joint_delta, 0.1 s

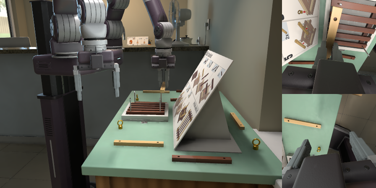R joints 41 16 22 116 0 26 14, 304 -399 173, 1 0 -100, -82 -57 -1, 94. L joints -31 29 28 93 -1 31 -47, 397 -14 126, 0 2 -100, -98 -18 0, 15. Torso joints 785. Base. Camera 647 -975 338, -33 91 -25, 94 34 -2

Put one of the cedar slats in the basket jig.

R500500500500501500499500 L485509495487507506509485 B500500500
